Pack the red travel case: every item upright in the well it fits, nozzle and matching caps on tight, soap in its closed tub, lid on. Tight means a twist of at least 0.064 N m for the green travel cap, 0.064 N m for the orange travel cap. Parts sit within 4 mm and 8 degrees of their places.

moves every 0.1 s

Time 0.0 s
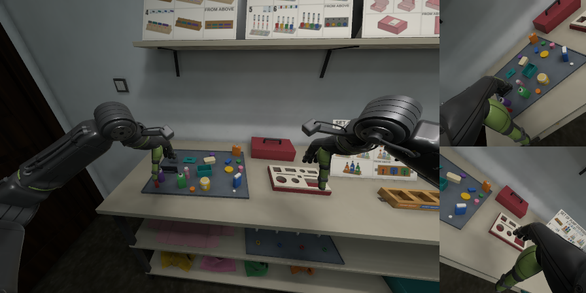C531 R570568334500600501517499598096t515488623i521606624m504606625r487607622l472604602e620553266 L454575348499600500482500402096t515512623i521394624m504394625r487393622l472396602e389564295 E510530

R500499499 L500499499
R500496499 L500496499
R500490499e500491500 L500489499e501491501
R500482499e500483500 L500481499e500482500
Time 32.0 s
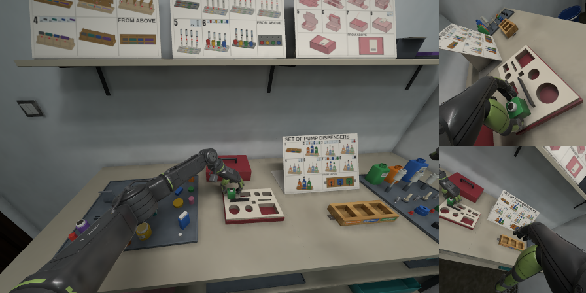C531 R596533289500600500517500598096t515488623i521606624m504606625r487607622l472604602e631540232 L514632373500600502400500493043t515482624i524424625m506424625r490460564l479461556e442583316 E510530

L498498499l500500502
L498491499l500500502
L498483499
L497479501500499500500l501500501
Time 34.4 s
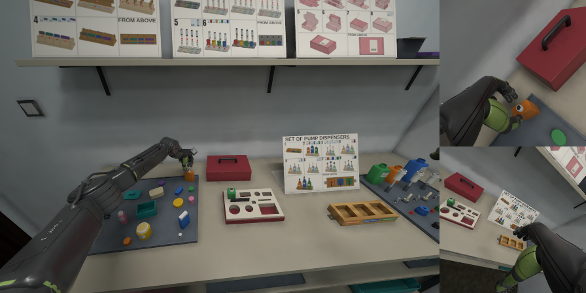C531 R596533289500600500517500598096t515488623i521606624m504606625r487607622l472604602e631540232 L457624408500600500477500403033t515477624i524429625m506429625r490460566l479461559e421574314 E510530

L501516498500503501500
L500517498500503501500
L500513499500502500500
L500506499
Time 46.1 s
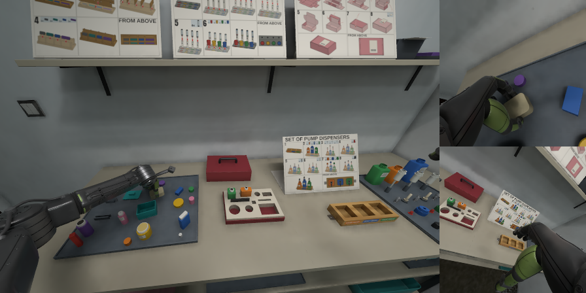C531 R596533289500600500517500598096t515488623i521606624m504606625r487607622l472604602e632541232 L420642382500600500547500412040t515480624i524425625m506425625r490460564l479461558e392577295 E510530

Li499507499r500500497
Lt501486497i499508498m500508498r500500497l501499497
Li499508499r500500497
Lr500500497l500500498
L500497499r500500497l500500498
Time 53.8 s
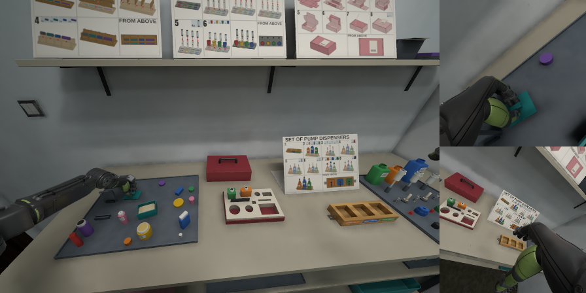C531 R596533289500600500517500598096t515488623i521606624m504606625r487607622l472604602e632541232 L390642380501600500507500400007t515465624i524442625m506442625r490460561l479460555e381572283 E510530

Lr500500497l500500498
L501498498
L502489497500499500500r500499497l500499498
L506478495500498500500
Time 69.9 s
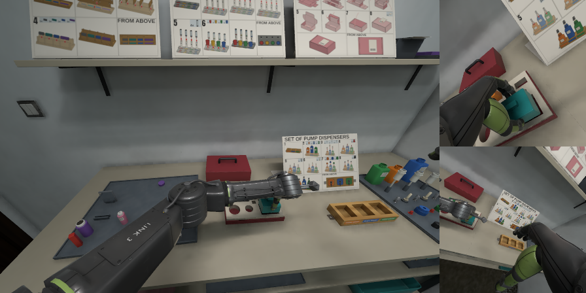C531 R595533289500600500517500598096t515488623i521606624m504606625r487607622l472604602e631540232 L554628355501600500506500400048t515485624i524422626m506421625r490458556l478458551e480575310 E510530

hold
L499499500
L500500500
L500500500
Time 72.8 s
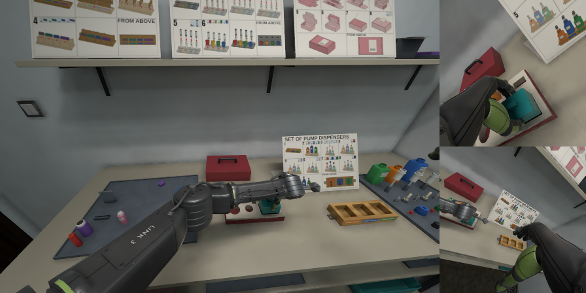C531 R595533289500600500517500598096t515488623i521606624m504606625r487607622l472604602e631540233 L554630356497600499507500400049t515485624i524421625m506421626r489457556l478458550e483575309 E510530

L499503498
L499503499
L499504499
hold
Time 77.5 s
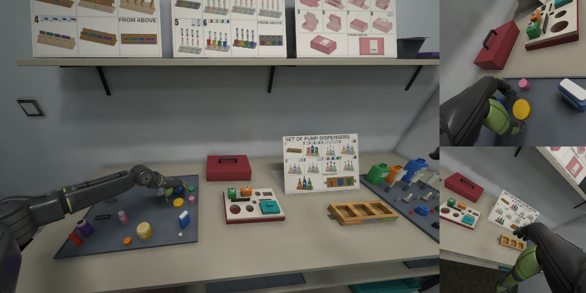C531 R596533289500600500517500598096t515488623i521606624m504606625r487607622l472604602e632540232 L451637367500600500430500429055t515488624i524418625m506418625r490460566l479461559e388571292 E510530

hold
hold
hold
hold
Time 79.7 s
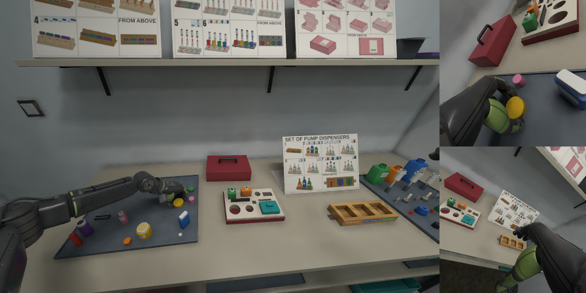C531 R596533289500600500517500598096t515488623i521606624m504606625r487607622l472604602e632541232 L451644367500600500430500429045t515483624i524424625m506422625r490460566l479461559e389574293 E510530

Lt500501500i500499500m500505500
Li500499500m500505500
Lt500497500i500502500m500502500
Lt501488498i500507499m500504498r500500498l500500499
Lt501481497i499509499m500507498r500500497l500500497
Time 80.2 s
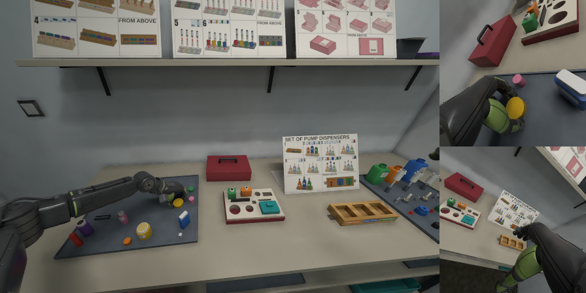C531 R596533289500600500517500598096t515488623i521606624m504606625r487607622l472604602e632541232 L451644367500600500430500429042t515483624i524425625m506425625r490460565l479461559e389574293 E510530

Lt501480496i499509498m500508497r500500497
Lt501480496i499510498m500509498r500500497l501499497
Li499511498r500500497
Lr500500497l501499498
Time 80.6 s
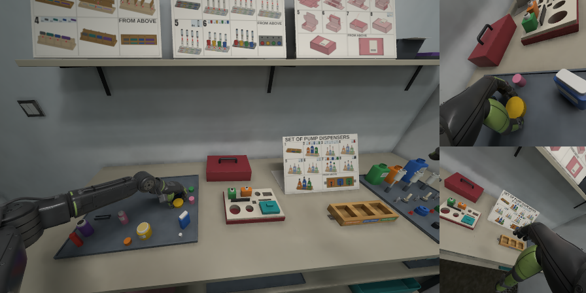C531 R596533289500600500517500598096t515488623i521606624m504606625r487607622l472604602e632541232 L451644367500600499430500429040t515481624i524426625m506426625r490460561l479460555e389574293 E510530

Lr500500497l500500498
L499497499501501499500
L498485497501502499500r500499497l500500498
L495472492500505500500
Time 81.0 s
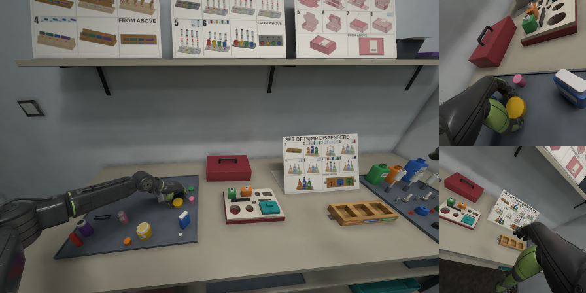C531 R596533289500600500517500598096t515488623i521606624m504606625r487607622l472604602e632541232 L451644366500600500429500429040t515481624i524426625m506426625r490460559l479460553e388573292 E510530

L486467479500513500500
L477469465500521500500r499499499l500499499
L470478455500526500500
L468489451499529500500
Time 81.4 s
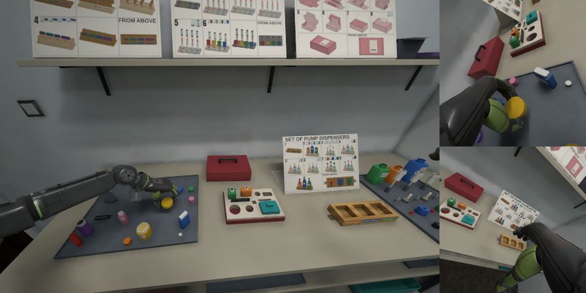C531 R596533289500600500517500598096t515488623i521606624m504606625r487607622l472604602e632541232 L444630356500600501415500447040t515481624i524426625m506426625r490459557l478459552e379567282 E510530

L468496451499530500500r500498499
L470498455499529500500
L475499463499524500500
L481499471499517500500
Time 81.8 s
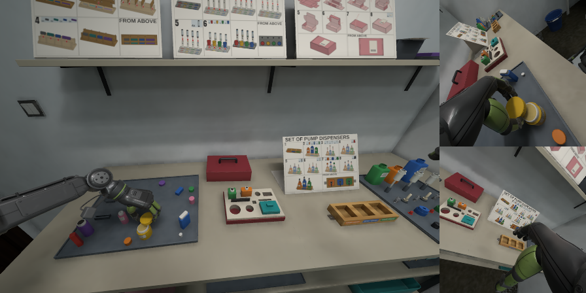C531 R596533289500600500517500598096t515488623i521606624m504606625r487607622l472604602e632541233 L429629335500600500400500491040t515481624i524426625m506426625r490457556l478459551e373564270 E510530

L490499484499509500500
L497499494
hold
hold
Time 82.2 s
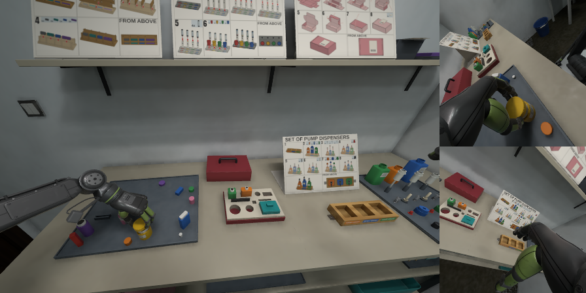C531 R596533289500600500517500598096t515488623i521606624m504606625r487607622l472604602e632541233 L427629331500600500400500499040t515481624i524426625m506426625r490457556l478459551e372563268 E510530

L501501500499500500500
L501503501
L501504501499501499500
L500504500
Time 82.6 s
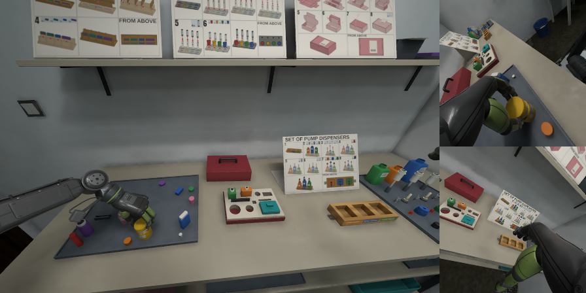C531 R596533289500600500517500598096t515488623i521606624m504606625r487607622l472604602e632541233 L427630331501600498400501500040t515481624i524426625m506426625r490457556l478459551e373564270 E510530

L500503499
L500503499
L500503499
L500503499
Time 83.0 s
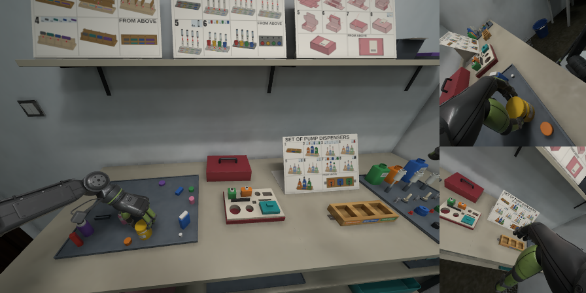C531 R596533289500600500517500598096t515488623i521606624m504606625r487607622l472604602e632541233 L427632331501600498400501500040t515481624i524426625m506426625r490457556l478459551e373565270 E510530

L500504499
L500504498
L500502498t503481496i498510498
hold
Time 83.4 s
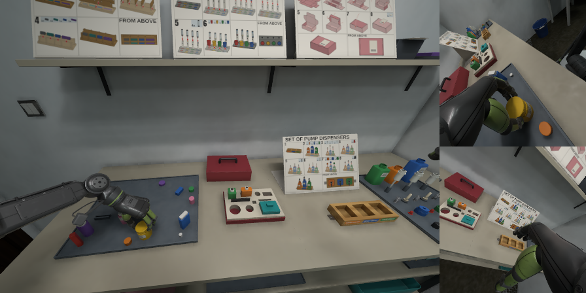C531 R596533289500600500517500598096t515488623i521606624m504606625r487607622l472604602e632541233 L427634331501600498400501500040t515481624i524426625m506426625r490457556l478459551e373565270 E510530

L500499499
hold
Lt501477495i499512498m500510497
L500502499t501474494i499514498m500511497
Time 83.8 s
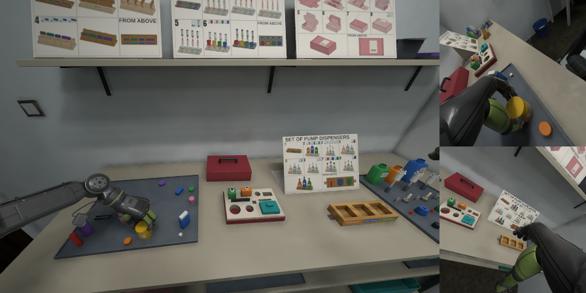C531 R596533289500600500517500598096t515488623i521606624m504606625r487607622l472604602e632541233 L427634331501600498400501500040t516481624i523426625m506426625r490457556l478459551e373565270 E510530

L500506499i499514497m500512496
L500508499t502474493i498514497
L500510499
L500510499
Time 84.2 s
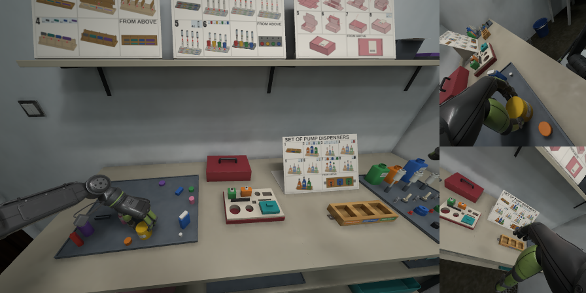C531 R596533289500600500517500598096t515488623i521606624m504606625r487607622l472604602e632541233 L427635332502600499400502500040t516482624i524427625m506427624r490457556l478459551e373566271 E510530

L499508499
L499503499499500501500
L499498499
L499494499
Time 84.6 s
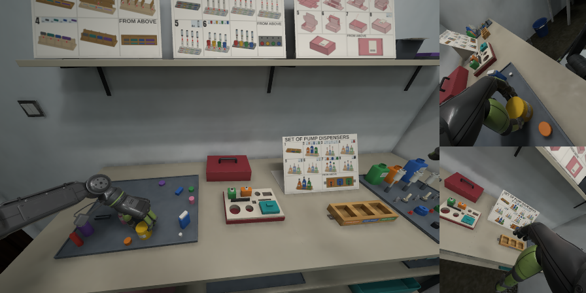C531 R596533289500600500517500598096t515488623i521606624m504606625r487607622l472604602e632541233 L427635331501600498400501500040t516482624i524427625m506427624r490457556l478459551e373565271 E510530

L500490499
L500491498
L500495498
hold
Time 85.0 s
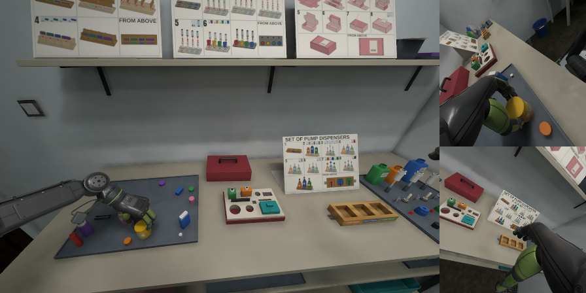C531 R596533289500600500517500598096t515488623i521606624m504606625r487607622l472604602e632541233 L427632331501600498400501500040t516482624i524427625m506427625r490457556l478459551e373565270 E510530

hold
hold
hold
L503484500
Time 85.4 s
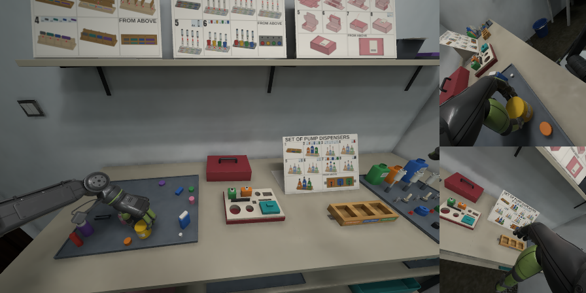C531 R596533289500600500517500598096t515488623i521606624m504606625r487607622l472604602e632541232 L427632331501600498400501500040t516482624i524427625m506427625r490457556l478459551e373565270 E510530

L509469501500499500500
L523462505500498500500e502493508
L537462509500497499500
L549469512500496499500
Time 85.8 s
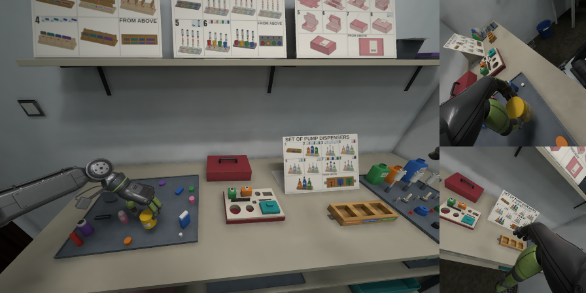C531 R596533289500600500517500598096t515488623i521606624m504606625r487607622l472604602e632541233 L437617334501600498400501497040t516482624i524427625m506427625r490457556l478459551e375562274 E510530

L556480513499495500500
L560489515499495500500
L561494515500495499500
L561497515501495499500e530503538
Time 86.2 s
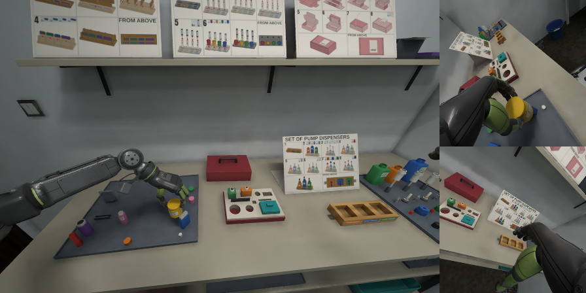C531 R596533289500600500517500598096t515488623i521606624m504606625r487607622l472604602e632540233 L458612339501600497400501491040t516482624i524427625m506427625r490457556l478459551e384565289 E510530

L560498514501495499500e534502537
L560499514500495499500e538502536
L560501515500495500500
L560503515500495500500
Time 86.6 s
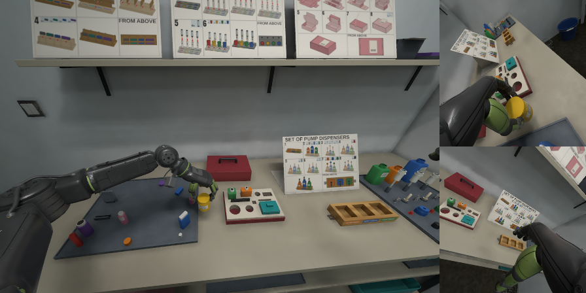C531 R596533289500600500517500598096t515488623i521606624m504606625r487607622l472604602e632541232 L488612347502600496402501482040t516482624i524427625m506427625r490457556l478459551e401566305 E510530

L559506514500495499500
L555513514501495499500e548506523
L548520512501495499500e543506517
L534525508
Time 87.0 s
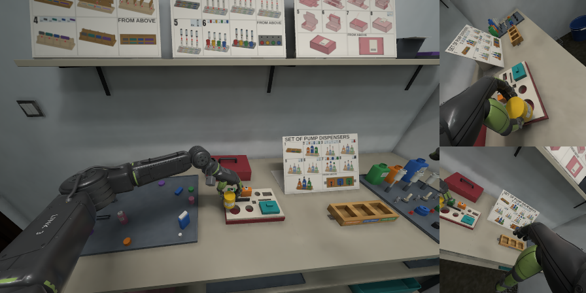C531 R596533289500600500517500598096t515488623i521606624m504606625r487607622l472604602e631541232 L513618353502600496403501475040t516482624i524427625m506427625r490457556l478459551e421568315 E510530

L517526504501498500500
L504518502
L499506500
hold
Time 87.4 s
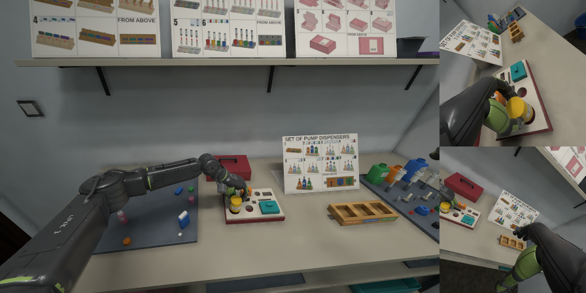C531 R596533289500600500517500598096t515488623i521606624m504606625r487607622l472604602e631540232 L518625354502600497404501474040t516482624i524427625m506427625r490457556l478459551e426572316 E510530

hold
hold
hold
hold
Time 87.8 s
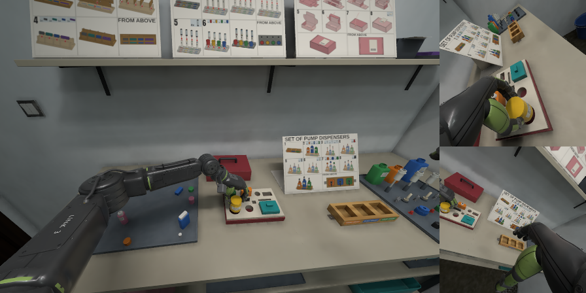C531 R596533289500600500517500598096t515488623i521606624m504606625r487607622l472604602e631540232 L518625354502600497404501474040t516482624i524427625m506427625r490457556l478459551e426572316 E510530

L498499500
hold
hold
hold
L498499498
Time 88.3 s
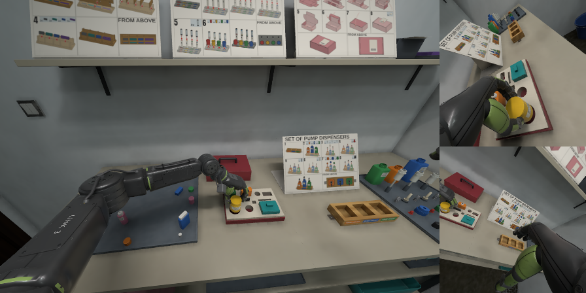C531 R596533289500600500517500598096t515488623i521606624m504606625r487607622l472604602e631540232 L518626354502600497404501474040t516482624i524427625m506427625r490457556l478459551e426572316 E510530

L496500498500500499500
hold
L498500499
L499501499
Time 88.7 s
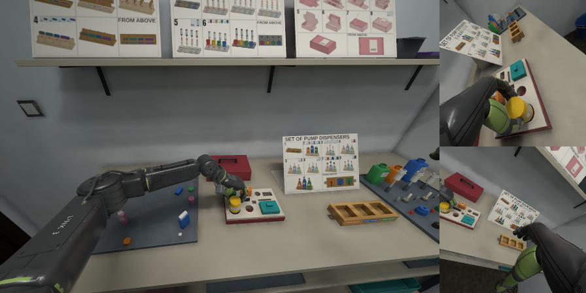C531 R596533289500600500517500598096t515488623i521606624m504606625r487607622l472604602e631540232 L517626354503600497404502474040t516482624i524427625m506427625r490457556l478459551e425572316 E510530

L499502499
L499502499
L499503499
L499504499
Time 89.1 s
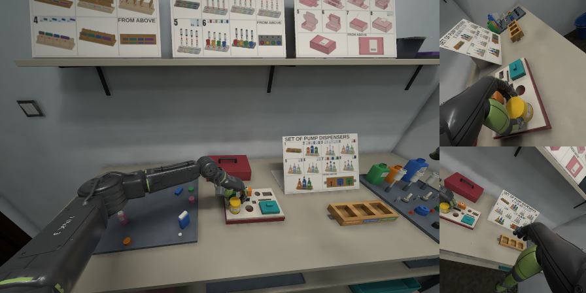C531 R596533289500600500517500598096t515488623i521606624m504606625r487607622l472604602e631540232 L517628354503600497404502474040t516482624i524427625m506427625r490457556l478459551e425573316 E510530

L499505499
hold
hold
hold
L499506499
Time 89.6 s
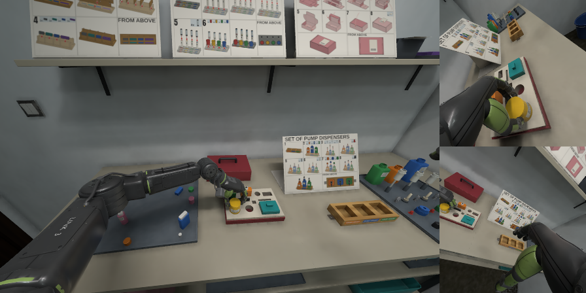C531 R596533289500600500517500598096t515488623i521606624m504606625r487607622l472604602e631540232 L517629354503600497404502474040t516482624i524427625m506427625r490457556l478459551e425574315 E510530

L499512499
L499512499
L499507499500500500500t501480496i499510498m500509497
Lt500493499i500503499m500503499
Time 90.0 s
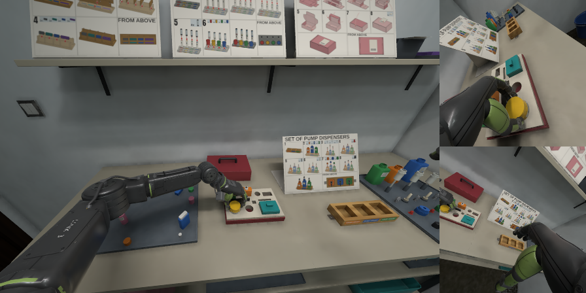C531 R596533289500600500517500598096t515488623i521606624m504606625r487607622l472604602e631540232 L517634354503600497404502474040t516482624i524427625m506427625r490457556l478459551e426577315 E510530

Lt500501500i500499500m500499500
Lt500503500i500497500m500497500
Lt500505500i500495500m500495500
Lt500506500i500493500m500493500r500502504l500501502
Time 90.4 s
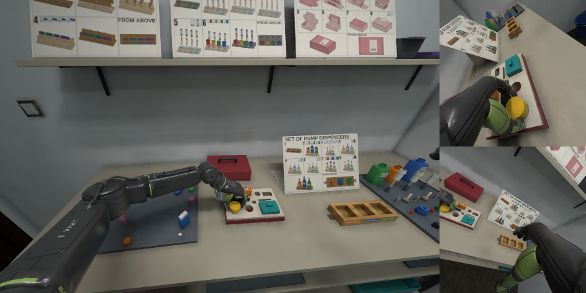C531 R596533289500600500517500598096t515488623i521606624m504606625r487607622l472604602e631540232 L517634354503600497404502474047t515485624i524423625m506423625r490457556l478459551e426577315 E510530

Lt500503500i500496500r500501503l500502505
Lm500498500r500502507l500501504
Lr500500504
Lr500500504l501500502
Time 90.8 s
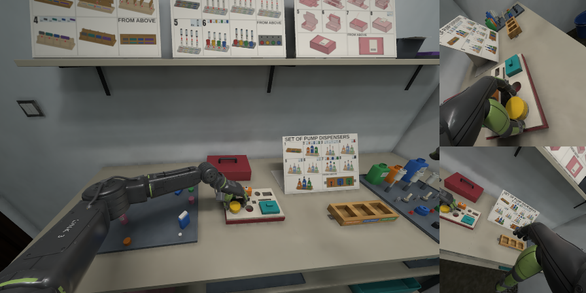C531 R596533289500600500517500598096t515488623i521606624m504606625r487607622l472604602e631540232 L517634354503600497404502474054t515488624i524419625m506419625r490459562l478460556e426577315 E510530

Lr500500502
Lr500500502l500500502
Ll500500502
L499498499r500501501
L499492499r500501501
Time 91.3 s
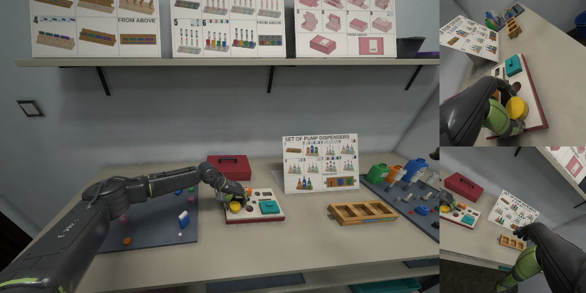C531 R596533289500600500517500598096t515488623i521606624m504606625r487607622l472604602e631540232 L517634354503600496404502474054t515488624i524419625m506419625r490459565l478460559e426577315 E510530

L498485500r500501501l501501501
L493482502500498500500
L487484504500495500500
L474488511500490500500
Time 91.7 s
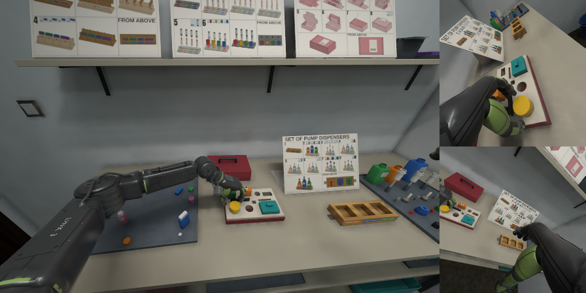C531 R596533289500600500517500598096t515488623i521606624m504606625r487607622l472604602e631540232 L513627356503600497405502468054t515488624i524419625m506419625r490460566l479461560e423574315 E510530

L461491517500485500500t500495500i500505500m500504500e474489493
L451494521500482500500
L446496523500480501500t500495500i500505500m500504500
L444498524501479501500t500497500i500501500m500501500
